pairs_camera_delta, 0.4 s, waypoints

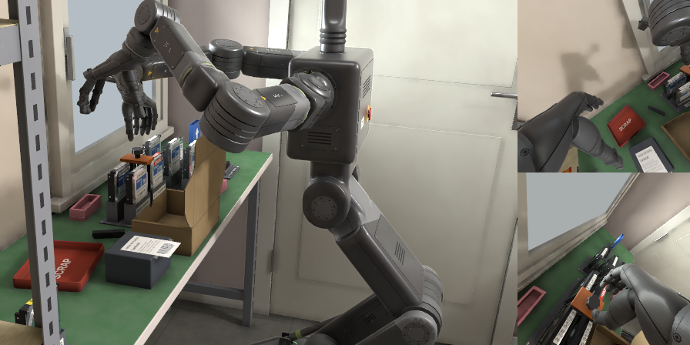R -342 -108 1652, -5 94 33, 14 -32 94, 44, tips 15 18 124, 21 76 125, 4 76 125, -12 77 122, -28 79 109. L -308 -135 1287, -5 94 33, 97 12 -20, 96, tips 15 12 123, 21 -106 124, 4 -106 125, -13 -107 122, -28 -104 102. Base. Camera 1452, 5 -94 -33

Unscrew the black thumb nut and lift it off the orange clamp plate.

R: position x=+2 y=+6 z=+2 grip=+1 thumb thumb_x=+0 thumb_y=+0 thumb_z=+0 index index_x=+0 index_y=+0 index_z=+0 middle middle_x=+0 middle_y=+0 middle_z=+0 ring ring_x=+0 ring_y=+0 ring_z=+0 little little_x=+0 little_y=-1 little_z=+0 | L: position x=+2 y=-1 z=+1 rotation rx=+0.0 ry=+0.0 rz=+0.1
